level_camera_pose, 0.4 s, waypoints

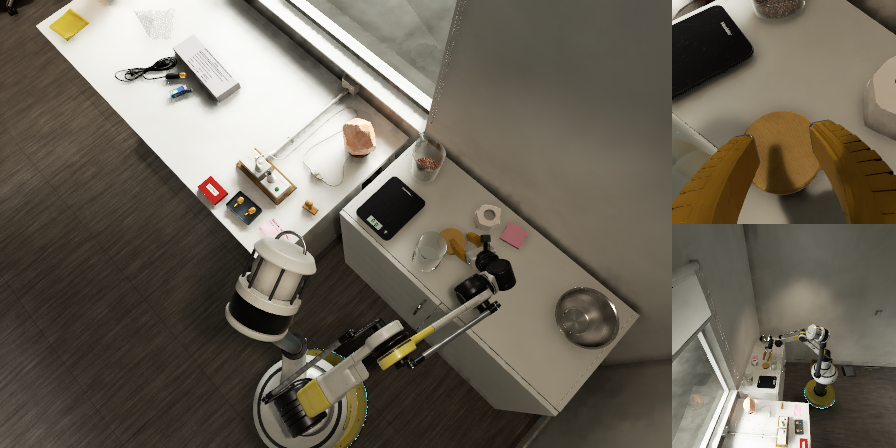R 358 1558 496, -25 71 66, 93 0 36, 45. Camera 1649, -5 94 34, 100 5 0
R589890374475571566593500536045

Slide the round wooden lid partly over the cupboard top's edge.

R585899384475571566593500536016
